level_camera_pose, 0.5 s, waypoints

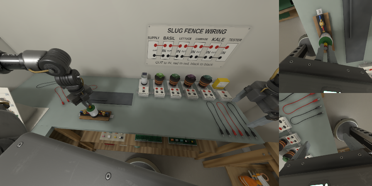R 436 343 202, 0 100 0, -18 0 -98, 110. L -314 473 324, 0 100 0, 52 0 85, 13. Base. Camera 614, 0 75 66, 100 0 0
R609586300500600500482500402110 L421618331500600500552500585013 B500500500

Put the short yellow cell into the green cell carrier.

L421621331500600500552500585000
